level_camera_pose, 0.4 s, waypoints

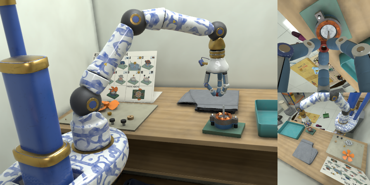R 284 426 1168, -1 100 -2, 100 1 5, 12, tips 0 -14 146, 12 7 146, -12 7 146. Base. Camera 595, -3 32 95, 99 10 0
R571606542499600498600501505012t500500500i500500500m500500500 B500500500

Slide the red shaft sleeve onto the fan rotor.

R577611539500600498600501504000t500506498i491496496m510496495
